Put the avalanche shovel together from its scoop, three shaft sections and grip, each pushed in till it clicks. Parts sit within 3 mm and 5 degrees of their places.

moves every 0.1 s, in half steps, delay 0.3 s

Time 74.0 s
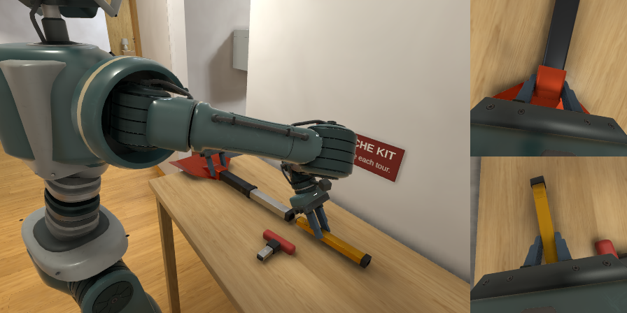C526 R569631400538583458425500434025e545549356 L492635487524593473425500434047e404577492

hold
R495502508
R491502517497498499500
R486502520
R484500519
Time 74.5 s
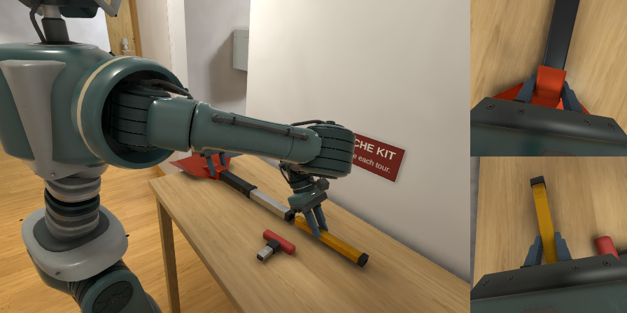C526 R569631400537583458425500434025e545549357 L492635487524593473425500434047e404577492

R479500524
R475500532
R468500536
R464500541
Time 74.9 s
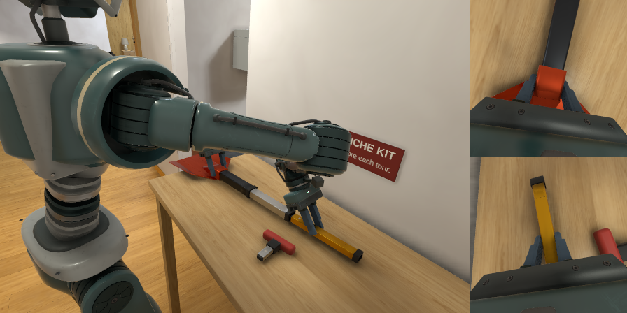C526 R566632404538582457426500433025e545550361 L492635487524593473425500434047e404577492

R456500550503500501500
R450500556504500502500
R447500560
R452498557
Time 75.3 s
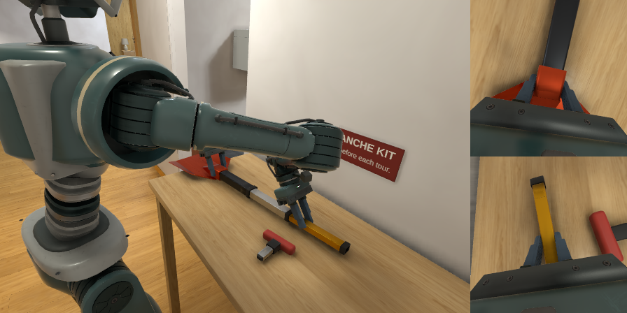C526 R560632411538582457426500433025e544552368 L492635487524593473425500434047e404577492

R479496527 L524500469498500497500
R505496497509496506500
R523494477508498505500
R529496471505498504500
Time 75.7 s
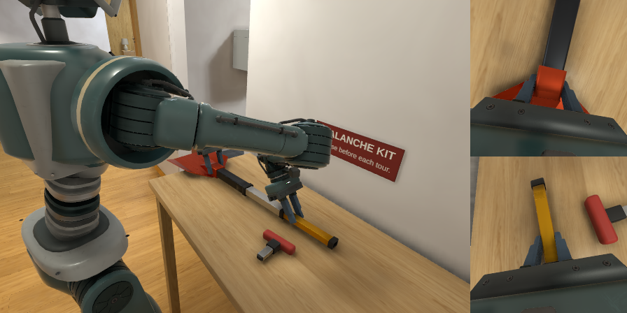C526 R555632417539580455424500435025e542554375 L488635491522594474425500434047e402576493

R522496478
hold
R506498491501500502500
hold
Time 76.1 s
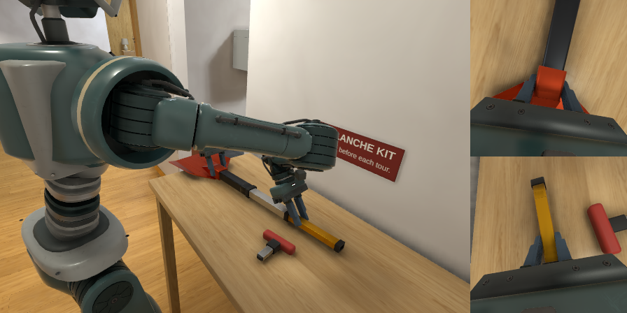C526 R559632412539581457425500434025e543552369 L492635486523594474425500434047e405577492

R508500493500500500540
R502500496500500500540
R498498501500500500540
R493488504501500502540
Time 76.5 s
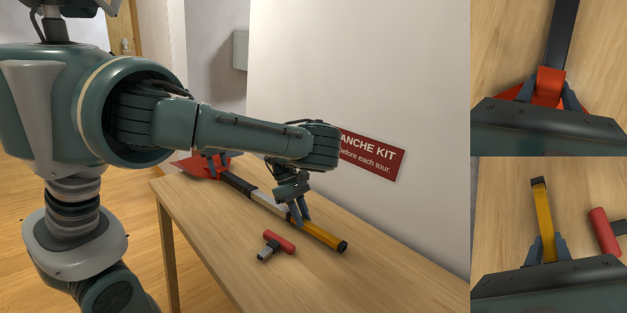C526 R559632412538582457425500433025e544552368 L492635486523593473425500434047e405577492

R497472502499498503540
R495446496498486513540
R489424490496474524540
R483436484495458538539
